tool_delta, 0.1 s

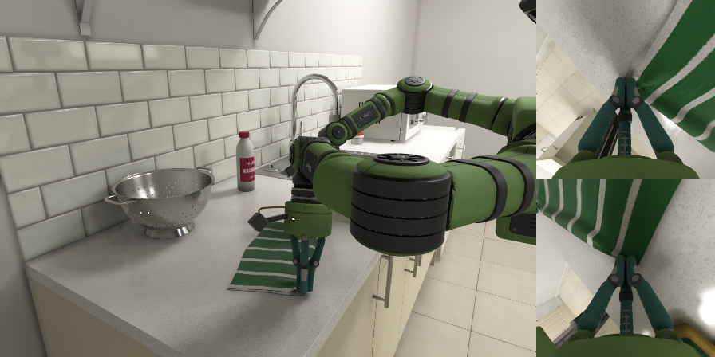R 117 364 801, -21 84 -50, -63 28 72, 5. L 57 365 536, -7 95 -29, -74 15 66, 4. Camera 383, -1 30 95, 100 2 0

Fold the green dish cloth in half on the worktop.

R499499500500500500502 L500500500500500500496
